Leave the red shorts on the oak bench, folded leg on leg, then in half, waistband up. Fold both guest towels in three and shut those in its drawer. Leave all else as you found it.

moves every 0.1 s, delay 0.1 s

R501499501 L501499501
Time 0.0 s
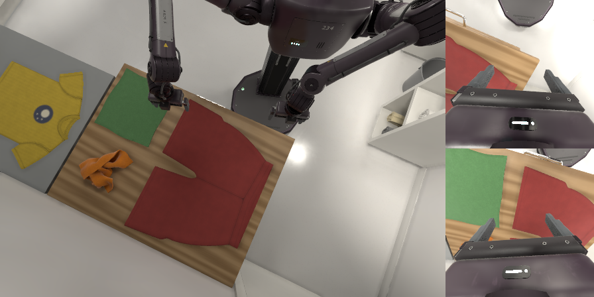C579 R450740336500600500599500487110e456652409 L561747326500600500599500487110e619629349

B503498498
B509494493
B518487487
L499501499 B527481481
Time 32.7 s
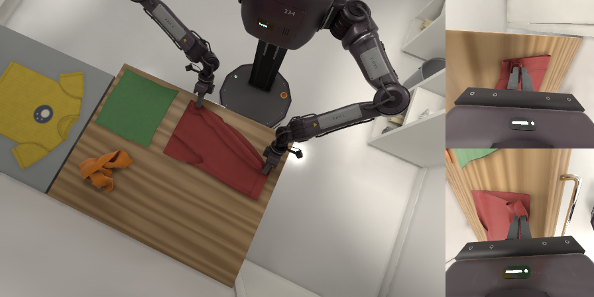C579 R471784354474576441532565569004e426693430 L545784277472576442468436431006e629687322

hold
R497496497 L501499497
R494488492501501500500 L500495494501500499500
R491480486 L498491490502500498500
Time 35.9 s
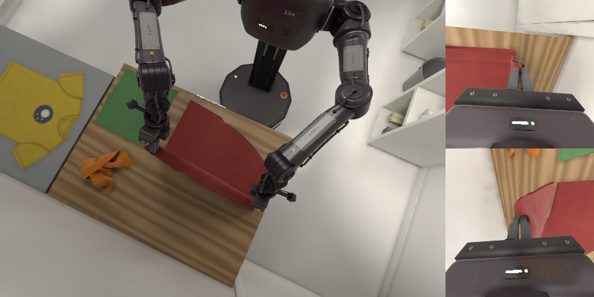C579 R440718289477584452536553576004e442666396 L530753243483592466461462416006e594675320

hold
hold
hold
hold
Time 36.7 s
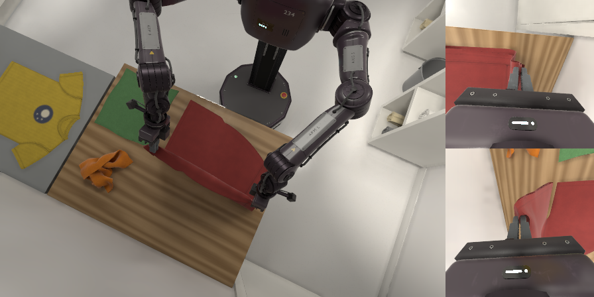C579 R440718289477585452536553576004e442666396 L530753243484592466461462416006e594675320

hold
hold
hold
hold
hold
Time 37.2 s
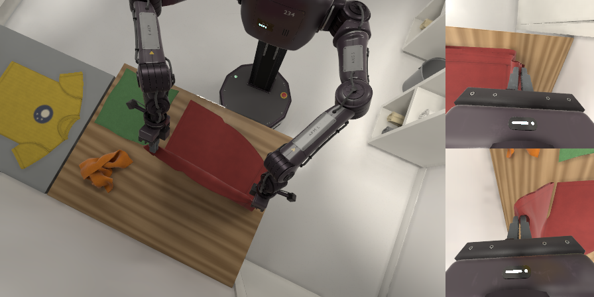C579 R440718289477585452536553576004e442666396 L530753243484592466461462416006e594675320

hold
hold
hold
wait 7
R502504504 L502501503
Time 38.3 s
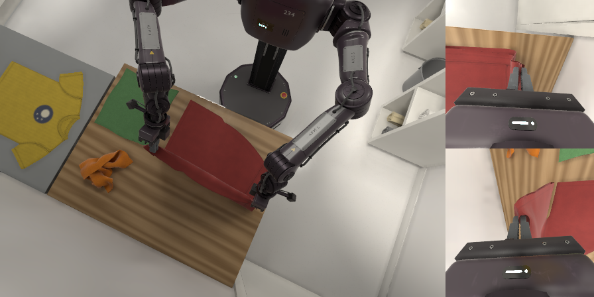C579 R440718289477585452536553576004e442666396 L530753243484592466461462416006e594675320

R503510507 L503502505499500500500
R504516511499500501500 L504503508498500501500
R506519514 L505504509497500501500
R509518517499499501500e492507509 L505505510497500501500
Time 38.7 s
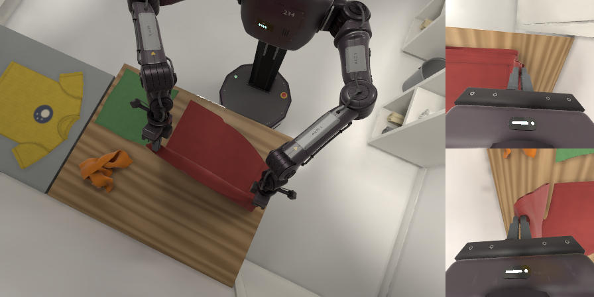C579 R441725293477584451536555576004e439669399 L531755246483591463461459417006e599675319

R510517519499499501500e492506511 L505505511497500502500
R509516520 L506506511497500502500
R509516521499500500500 L506507511497500501500
R509516520 L505507510497500501500
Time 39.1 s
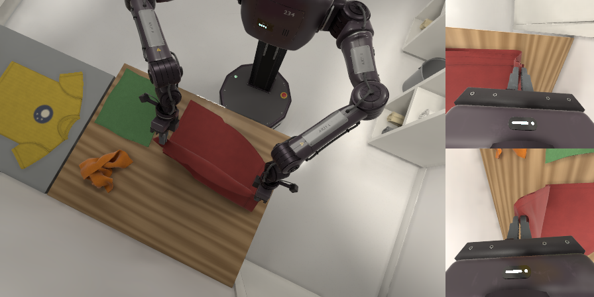C579 R445732301476583449535556575004e434672406 L533758250481589459462455419006e607676319

R509517519499500501500 L504507510498500501500
R510518519499500501500 L505507510498500501500
R509517519 L506507510497500502500
R509517519499500500500 L505508510
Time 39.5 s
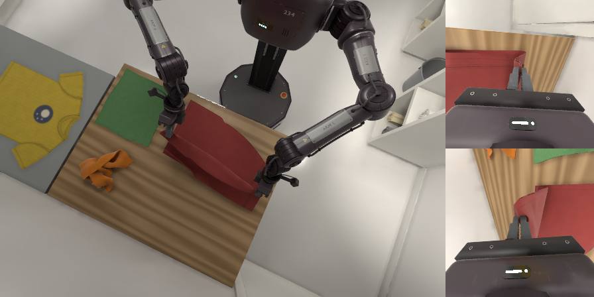C579 R448739308476582448535557574004e432675410 L534761253479587456463451421006e611677319

R509517519499500501500 L505508510498500501500
R509517518498500501500 L505507509497500501500
R509518518e497505507 L505508509497500501500
R509518518499500501500 L505508510498500501500e504503500
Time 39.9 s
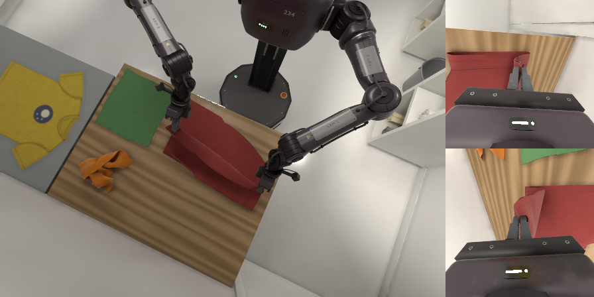C579 R453749317475580446534559573004e429679416 L536765258478585452464447423006e617680320

R508517518499500501500 L505508509498500501500e503502500
R508516517499500501500 L505507508498500501500
R507514514 L504506508498500501500
R505510510499499500500 L503505506
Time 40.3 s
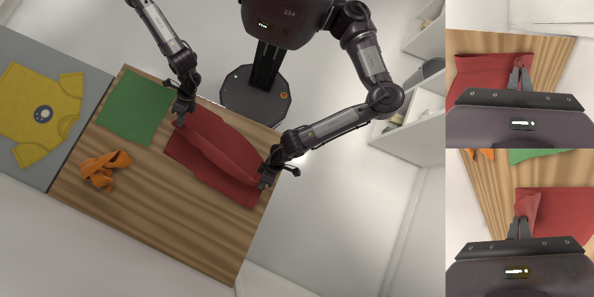C579 R456755323474579445534561572004e428681418 L538769261477584450464445424006e619680320

R504507507499499500500 L502504504
R502503505 L502501502
hold
hold
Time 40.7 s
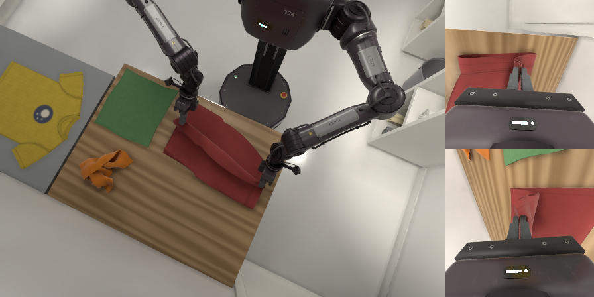C579 R457758326474579444533562571004e428683420 L539770262476583450465444425006e620681320

hold
L501499501
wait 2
R502503505 L502501503498499501500
R504508509499500501500 L503504506
R507512514498500501500 L504506509497500501500
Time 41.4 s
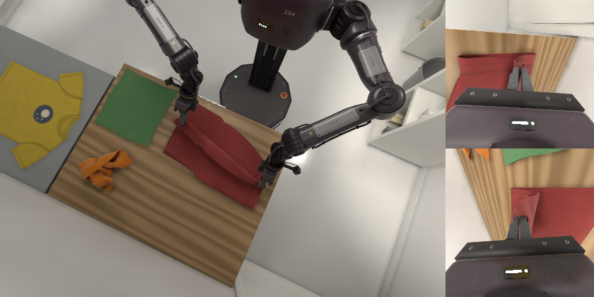C579 R457759327474579444533562571004e427684421 L539771263476582448466443425006e621682320

R508515517498500501500 L505507510496500502500
R508516518497500502500 L506509510496500502500
R509517518497500502500 L505509510496500502500
R509517517497500501500 L505509510495500502500
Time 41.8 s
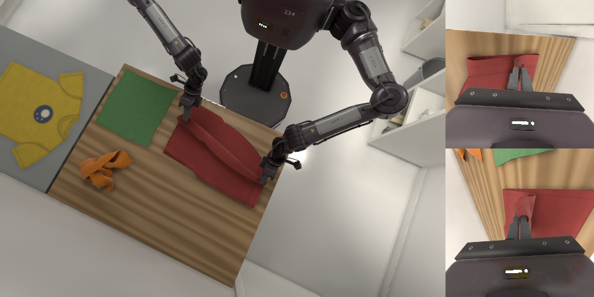C579 R460765333473576442532564569004e427687424 L541774266474579445467439428006e624683321

R508517517497500501500 L505509509495500502500
R508517517497500502500 L504508509496500502500
R509517517497500502500 L505508509496500502500
R509517517496499502500 L505508508495500502500
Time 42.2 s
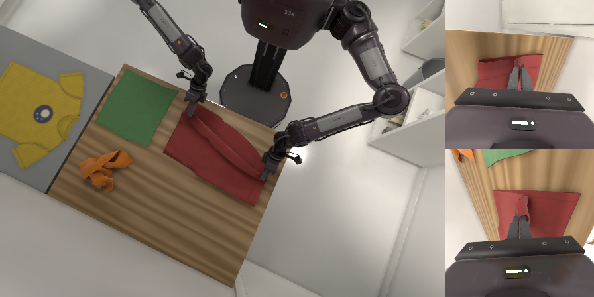C579 R464773340471573438531568566004e426691428 L542778270472575440469434432006e628686322

R508517517496499502500 L505508508495500502500
R507515516496500502500e500506504 L504506508495500502500
R506513513496500502500e501508498 L504505506496500502500
R504510510e501506494 L504504504497500502500e506508502
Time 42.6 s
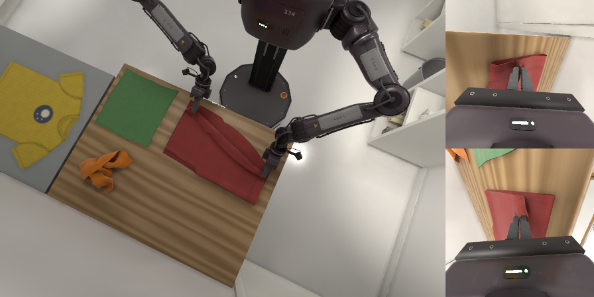C579 R468781347469569434529573562004e426695431 L544782274469569434471427438006e631689323

R502507508498500501500e501504493 L503503503498500501500e505509503
Re501502496 L502501501
R500501503
hold
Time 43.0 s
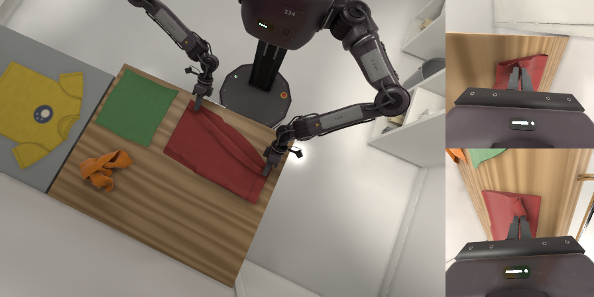C579 R469784349469567432529574560004e426696430 L545784275468567433472426439006e632691324

hold
R500499501500500501510 L501498500500500500508
R500498501500500501520e500505504 L501497500500500500518
R500496502e500504509 L501495500
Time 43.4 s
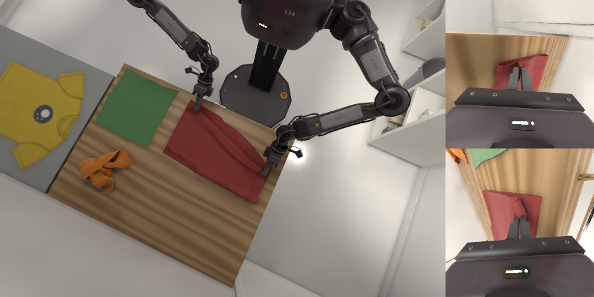C579 R469784349469567432528575560004e426696429 L545783275468567433472426439006e633691324

R500495503500500500521e499504509 L501494501499499500519
R501495502e500503508 L500495502
R502496502e500503506 L500496502500500500500
R502497502e500503504 L501497502
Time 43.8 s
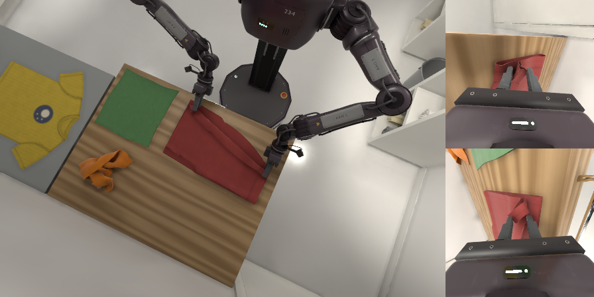C579 R469782350469567433529574560030e426698434 L545781275469567432472425440030e633691324

R502498504e500504504 L502497503
R504496507e501503507 L504495508
R506494512500500500504e501505510 L506493512500500500504
R507490514502500499500e500501517 L507491515502500499500
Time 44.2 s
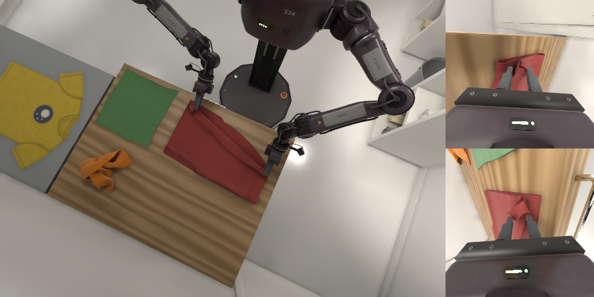C579 R470781352469567433529574561030e426699436 L546780277469567432472426439030e635690325

R509488514505500497500 L507489516504500498500
R508488513506500497506 L507488514504500498510
R505490511505499498500 L506490511504500498500
R502492508504500498500 L505491508504500499500
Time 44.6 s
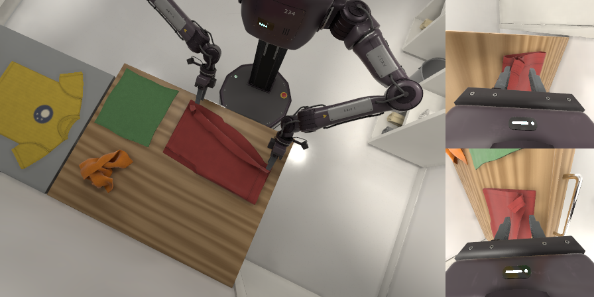C579 R473775357472573437531569566040e426698445 L549775284471572437470430435040e639688327

R502493506504500498500 L503491506503500499500
R501492505505500498500 L504492506503500498500
R501492505505501498500 L504491507504500498500
R501491505505501498504 L505489507504500498504
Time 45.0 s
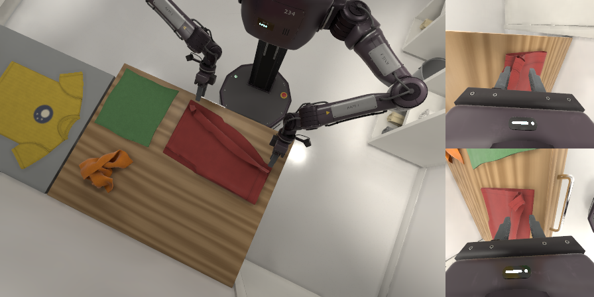C579 R474771359474577442533563570040e426700440 L551771286472575441468434432040e641686328

R502483505508500496500 L505482508507500497500
R501478505512500495500e500484470 L506478509510500496500
R500484503509501497500e500484476 L504484506507500497500
R500494501
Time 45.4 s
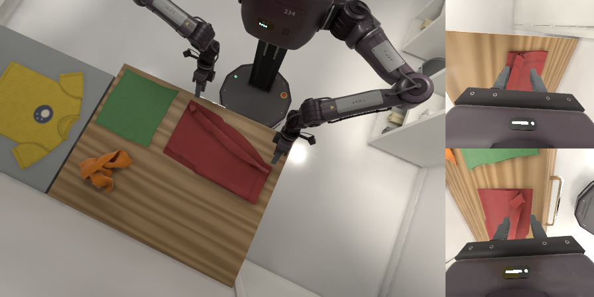C579 R474764361478585452536553577044e426697432 L553764289475582448466443426044e641682328

hold
L500498501
hold
hold
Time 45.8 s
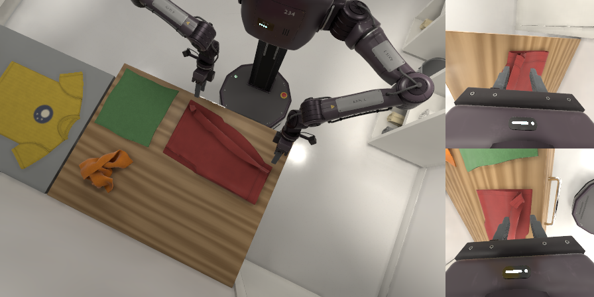C579 R474764361479586453537552578044e426695430 L553764289476583449465444425044e641682328

hold
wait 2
L499499501
hold
hold
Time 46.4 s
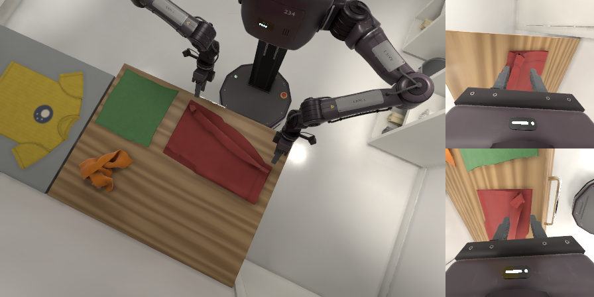C579 R474764361479586453536552578044e426695430 L552764289476583449465444425044e641682328

hold
R501499498502497502503 L498500501502497501503
R501500495503494503510e500495491 L495500500504494502510
R500500490505491503500e501491490 L492500499506491503500
R500500488506488504514e501488488 L490501499507488504509
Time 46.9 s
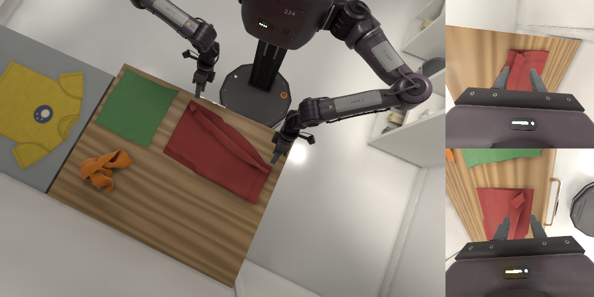C579 R474764360479586454532550580046e426694428 L551764289477584451469446422051e639681327

R501501488507487504500e502488485 L490501499507487504500
R501500488507487504506e503489485 L490501500508487504506
R501500487507487504500e503489484 L490500500508487504500
R501501487506487503505e503487486 L489500499508487504505
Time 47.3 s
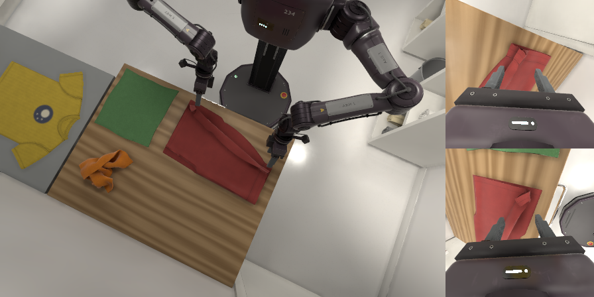C579 R474765353482590460510542590066e427688420 L546765288481589458491455411066e630681323

R501501488506487502500e504485485 L489501499507487503500
R500501488506488503505e505487485 L490502500507488503506
R500501488506488503500e505492485 L489501499507488503500
R501502488507487502506 L489502499508487503505
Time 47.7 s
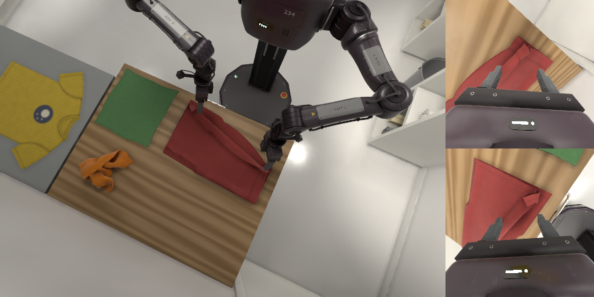C579 R474765347485593466490533594076e429682414 L541765287484592465511466407077e622682321

R501502487506487501500 L489502499507487502500
R501502488506488501505 L489502499507487501505
R500502489506488502500 L489502499507487501500
R500502488506488502504 L490502499507487502505
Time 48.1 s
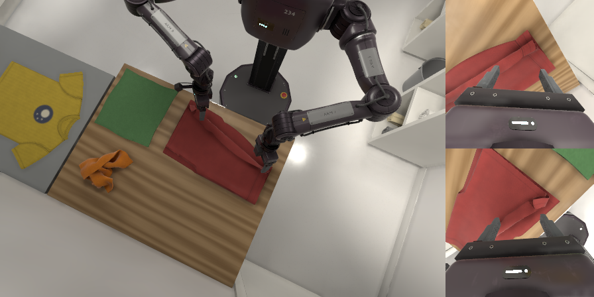C579 R474767342488595473474524593087e431682410 L536767287487595471528476407086e616683319

R500503488506488501500 L490502499506487501500
R501503488506488500505 L489503499506487501504
R500503489505488500500 L489504500506487501500e478502499
R500503489505488501505 L489503499506487500505e477500500
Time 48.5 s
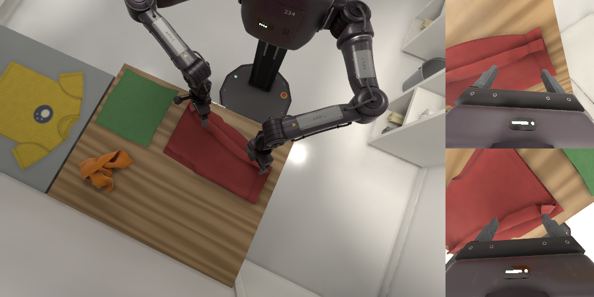C579 R474768336491598480456514589096e434682404 L531768286491597479547486413095e608685318

R500503488506488501500e511497481 L489503499506487500500e475499501
R500504488506488500505e510496483 L489504499506486500505e472497502
R501508487506487499500e512499481 L488508499507485499500e467496504
R500513487507486498504e515500478 L487513499508484498504e463500506
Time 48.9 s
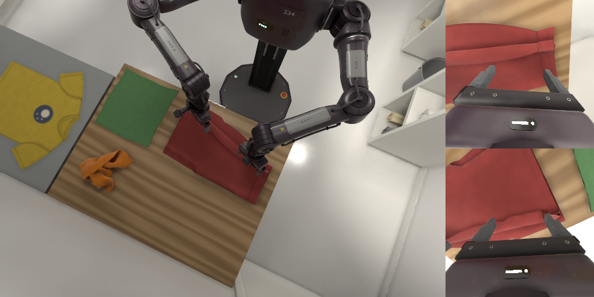C579 R473771330495599488438506578106e439681395 L525771285495599488567495426105e594684319

R499517487507487497500e517503477 L487517498508485498500e460507508
R500521488507489497500 L489521498507487498500e461516508
R501522494505492499500 L494522500504492498500
R501520498 L498520501501496499500
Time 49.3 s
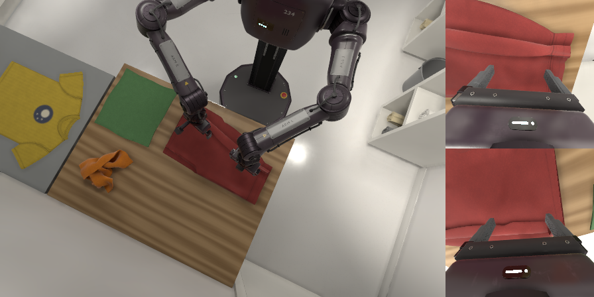C579 R473779324500600499425500566110e445683387 L520779284500600499581500441109e580688322

R501517501500499500500 L501516502
R501513501 L502512502
R501507501 L502506501
hold
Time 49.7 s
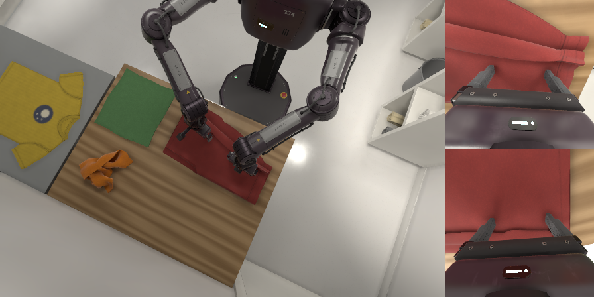C579 R473786324500600500423500564110e446686386 L519786284500600500582500443109e578692323

hold
hold
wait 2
L502499502
hold
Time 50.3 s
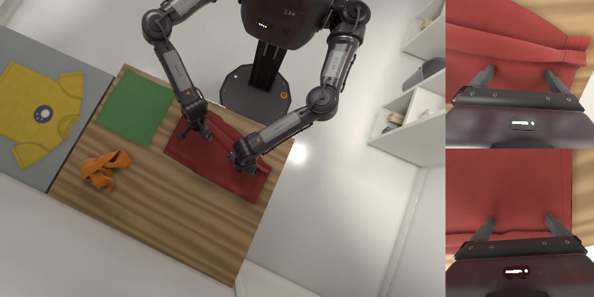C579 R473787323500600500423500564110e446686386 L519786284500600500582500443109e578692323

hold
L502498501
hold
hold
R504499508 L505500509
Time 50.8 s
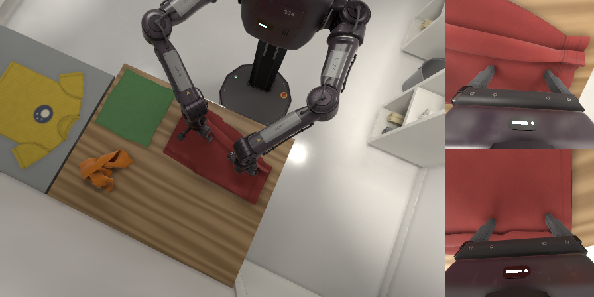C579 R473787323500600500423500564110e446686386 L520786284500600499582500443109e579692323

R507499514 L508500516
R508499517 L509499518
R508499517 L509499517
R508500516 L508499517
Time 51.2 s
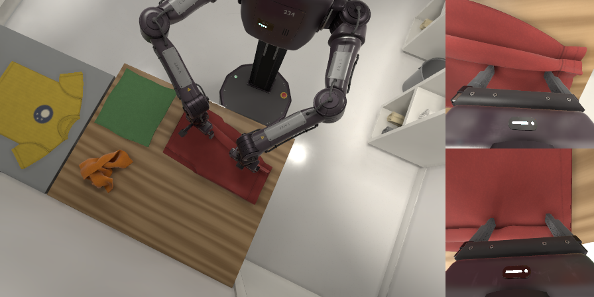C579 R475787328500600500423500564110e444686388 L522786289500600499582500443109e584691321

R508500515 L508500517
R508499516 L509500517
R507499516 L509499517
R508499516 L508499517
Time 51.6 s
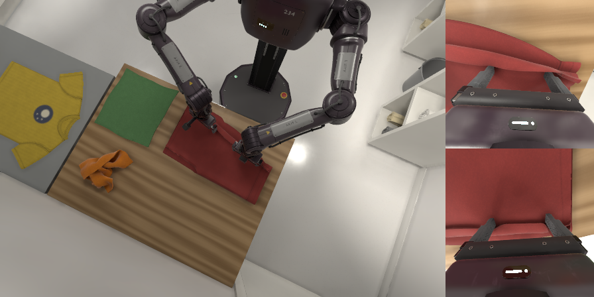C579 R478787335500600500423500564110e441687391 L525786295500600499582499443109e591691319

R507500516 L508499516e508499499
R504500510e499499501 L505499510e502499499
R502499504 L502499504e498499500
hold
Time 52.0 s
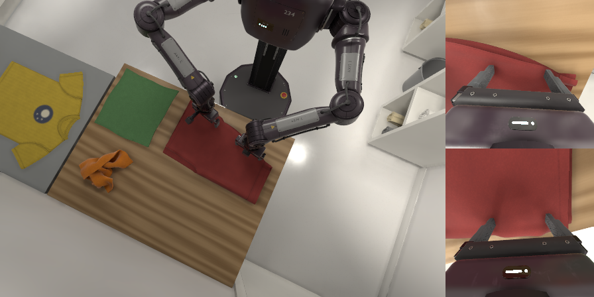C579 R481787341500600500423500564110e439687394 L528786301500600499582499443109e595691319

hold
hold
hold
R501499502 L501499502
R504499508 L504500507
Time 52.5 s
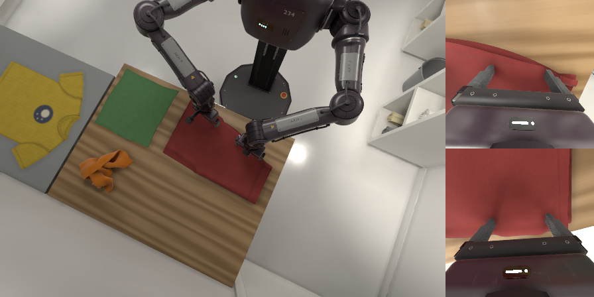C579 R481787341500600500423500564110e440686393 L528786302500600500582500443109e595691319

R507499515 L507499514
R509497518500501500500 L510497520500501500500
R509493517500504500496 L511493520500503500496
R508482512500510500500 L509483517500509500500e508482499
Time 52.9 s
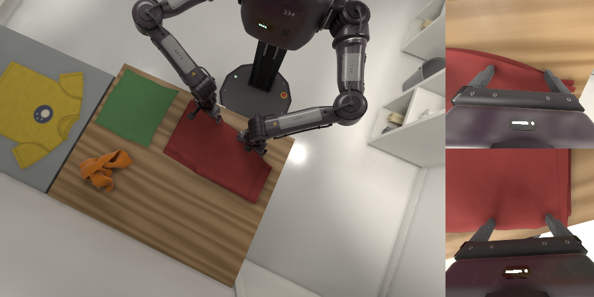C579 R483786346500600500424500565110e438686395 L530786307500600499582499442109e599691318

R508473507500515500491 L507474512500515500492e506469500
R507474503500516500500e502484499 L506475508501517500500e504472501
R506479500500515500496e505481496 L506480506501516500487e502478502
R506482498501515500500e506480494 L505482504500515500500e501483503
